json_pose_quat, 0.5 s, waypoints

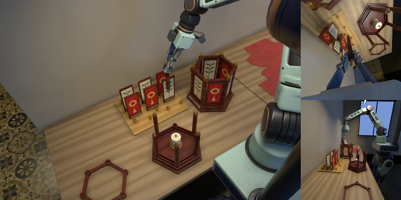R 530 74 331, 12 41 -91, -96 27 -1, 18. Base. Camera -135 446 984, 61 -25 -75, -48 -87 -10
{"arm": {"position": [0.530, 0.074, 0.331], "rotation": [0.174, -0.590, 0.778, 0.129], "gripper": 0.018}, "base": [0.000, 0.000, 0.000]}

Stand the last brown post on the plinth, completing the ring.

{"arm": {"position": [0.441, 0.103, 0.248], "rotation": [0.169, -0.608, 0.763, 0.136], "gripper": 0.010}}
